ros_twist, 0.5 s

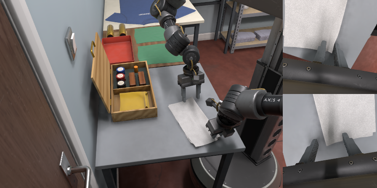R 323 -116 824, 7 22 -97, 98 -17 3, 60. L 366 110 824, -10 -26 -96, -98 17 6, 20. Camera 852 500 1553, -31 -69 -66, -89 46 -6

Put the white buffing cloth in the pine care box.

right_twist: {linear: {x: -0.027, y: 0.005, z: 0.039}, angular: {x: -0.03, y: -0.04, z: 0.00}}
right_gripper: {position: 0.060}
left_twist: {linear: {x: -0.024, y: 0.005, z: 0.035}, angular: {x: 0.00, y: 0.00, z: 0.00}}
left_gripper: {position: 0.020}
